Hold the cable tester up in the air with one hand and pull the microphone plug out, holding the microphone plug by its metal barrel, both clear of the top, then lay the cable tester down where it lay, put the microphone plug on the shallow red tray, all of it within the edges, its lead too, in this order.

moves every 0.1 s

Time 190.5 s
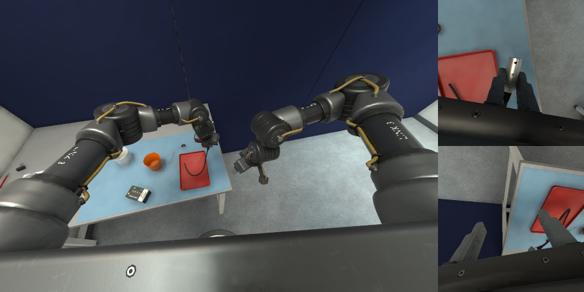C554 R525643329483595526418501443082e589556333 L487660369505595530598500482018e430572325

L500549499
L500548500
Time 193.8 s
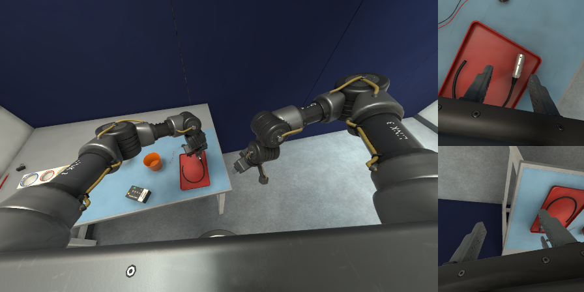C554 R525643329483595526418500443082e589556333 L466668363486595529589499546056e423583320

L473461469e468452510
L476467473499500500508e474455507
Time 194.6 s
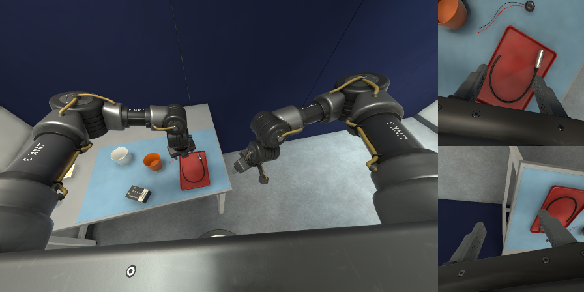C554 R525643329483595526418500443082e589556333 L455653351486595528589499546071e410564323

hold
L500500499
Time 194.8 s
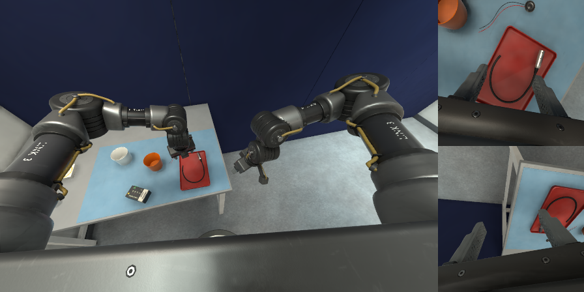C554 R525643329483595526418501443082e589556333 L455653351486595528589500546071e411564323

hold
hold
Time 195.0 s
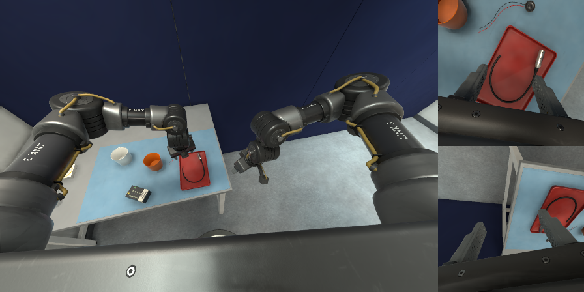C554 R525643329483595526418501443082e589556334 L455653351486595528589500546071e411564324

hold
hold
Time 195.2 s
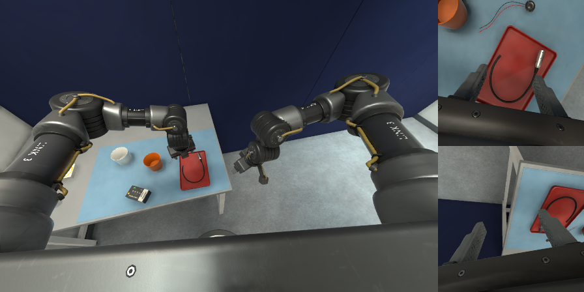C554 R525643329483595526418501443082e589556333 L455653351486595528589500546071e411564323

hold
hold
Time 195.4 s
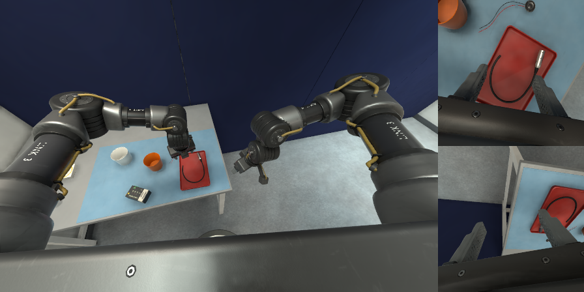C554 R525643329483595526418501443082e589556333 L455653351486595528589500546071e411564323

done
